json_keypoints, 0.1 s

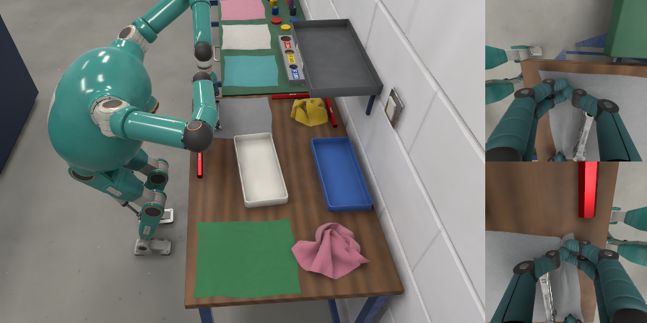R 375 -96 15, 0 0 -100, -100 -1 0, 0, tips 0 -4 141, 12 7 144, -12 5 144. L 377 100 15, 0 0 -100, 100 0 0, 0, tips 0 3 140, 12 -5 143, -12 -5 143. Base. Camera 460 -1210 1045, 3 68 -74, 100 -6 -1
{"right": {"points": [375.1, -95.8, 135.3, 384.6, -96.1, 15.2, 364.6, -96.4, 15.3], "thumb": [0.0, -3.6, 140.7], "index": [11.5, 6.9, 144.1], "middle": [-11.5, 4.9, 143.7]}, "left": {"points": [377.2, 100.0, 135.4, 387.0, 100.2, 15.4, 367.0, 100.3, 15.4], "thumb": [0.0, 3.1, 140.3], "index": [11.5, -4.7, 143.1], "middle": [-11.5, -4.7, 143.0]}, "base": [0.0, 0.0, 0.000]}

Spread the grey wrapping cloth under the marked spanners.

{"right": {"points": [376.4, -96.2, 135.1, 385.9, -96.6, 15.1, 365.9, -96.8, 15.2], "thumb": [0.0, 4.5, 136.9], "index": [11.5, -2.5, 140.3], "middle": [-11.5, -2.5, 140.7]}, "left": {"points": [378.8, 99.9, 135.7, 388.7, 100.1, 15.7, 368.7, 100.2, 15.7], "thumb": [0.0, 2.2, 141.2], "index": [11.5, -3.2, 143.4], "middle": [-11.5, -3.1, 143.2]}}
